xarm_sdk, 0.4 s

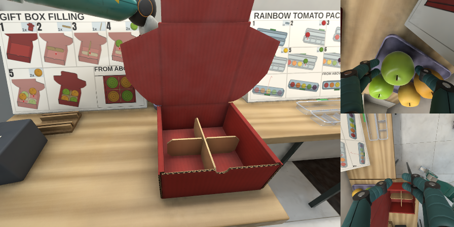R 496 -187 254, 9 5 -99, -90 -42 -10, 20, tips 0 -19 146, 12 18 147, -12 18 147. L 585 184 47, 19 -20 -96, 59 80 -5, 77, tips 0 48 145, 12 -46 147, -12 -46 146. Base. Head 20 37. Camera 189 30 273, 75 27 -61, 34 -94 0
right.set_servo_cartesian([495.9, -187.0, 253.9, -174.1, 0.3, -65.2])
right.set_gripper_position(133)
right.move_thumb(0.0, -19.0, 145.6)
right.move_index(11.5, 17.9, 146.6)
right.move_middle(-11.5, 17.9, 146.6)
left.set_servo_cartesian([584.6, 183.9, 47.1, -177.0, 15.5, 144.5])
left.set_gripper_position(516)
left.move_thumb(0.0, 47.5, 145.4)
left.move_index(11.5, -46.1, 146.6)
left.move_middle(-11.5, -46.1, 146.4)
base.move(0.0, 0.0, 0.0)
head.move(20.0, 37.3)

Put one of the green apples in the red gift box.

right.set_servo_cartesian([496.1, -187.0, 253.6, -174.1, 0.3, -65.2])
right.set_gripper_position(135)
right.move_thumb(0.0, -19.6, 145.2)
right.move_index(11.5, 18.2, 146.7)
right.move_middle(-11.5, 18.2, 146.7)
left.set_servo_cartesian([584.4, 183.9, 47.2, -177.0, 15.5, 144.5])
left.set_gripper_position(395)
left.move_thumb(0.0, 41.1, 145.6)
left.move_index(11.5, -41.8, 146.6)
left.move_middle(-11.5, -39.8, 146.5)
head.move(20.0, 37.1)
